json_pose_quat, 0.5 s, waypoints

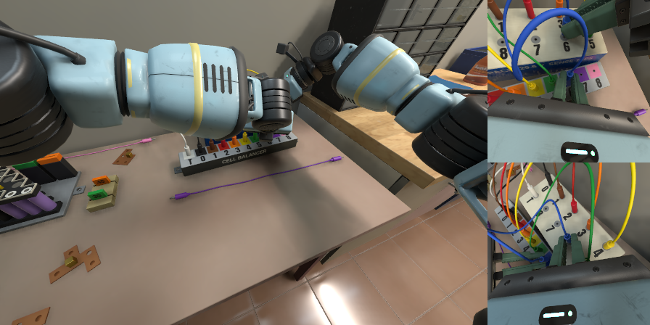R 735 -121 920, 20 68 -71, 96 -29 0, 11. L 655 -117 886, 69 -16 -70, -22 -97 0, 11. Base. Camera 237 -8 1170, 71 -7 -70, -10 -99 0
{"right": {"position": [0.735, -0.121, 0.920], "rotation": [0.228, -0.741, -0.552, -0.307], "gripper": 0.011}, "left": {"position": [0.655, -0.117, 0.886], "rotation": [0.044, 0.917, -0.104, 0.384], "gripper": 0.011}, "base": [0.000, 0.000, 0.000]}

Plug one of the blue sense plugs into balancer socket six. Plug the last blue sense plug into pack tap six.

{"right": {"position": [0.735, -0.120, 0.896], "rotation": [0.228, -0.742, -0.552, -0.305], "gripper": 0.000}, "left": {"position": [0.656, -0.115, 0.862], "rotation": [0.043, 0.918, -0.105, 0.381], "gripper": 0.000}}
